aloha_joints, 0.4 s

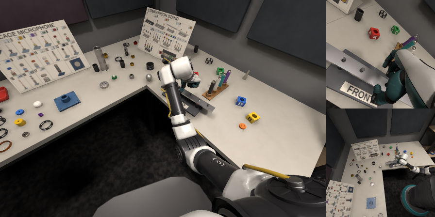R joints 37 1 88 -30 -98 51, 566 -318 91, 3 3 -100, 49 -87 -1, 29, tips 16 16 107, 16 77 107, 6 44 74, -10 41 65, -21 39 59. Torso joints 304. Base. Head -18 48. Camera 99 -27 597, 58 -21 -79, -31 -95 2
[0.645, 0.010, 1.531, -0.519, -1.704, 0.886, 0.31, 0.016, 0.016, 0.107, 0.016, 0.077, 0.107, 0.006, 0.044, 0.074, -0.010, 0.041, 0.065, -0.021, 0.039, 0.059, 0.304, 0.000, 0.000, 0.000, -0.315, 0.839]

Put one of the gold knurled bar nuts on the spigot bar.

[0.668, 0.010, 1.540, -0.520, -1.732, 0.869, 0.31, 0.016, 0.015, 0.109, 0.016, 0.079, 0.111, 0.006, 0.044, 0.076, -0.010, 0.040, 0.066, -0.021, 0.039, 0.059, 0.304, 0.000, 0.000, 0.000, -0.314, 0.839]
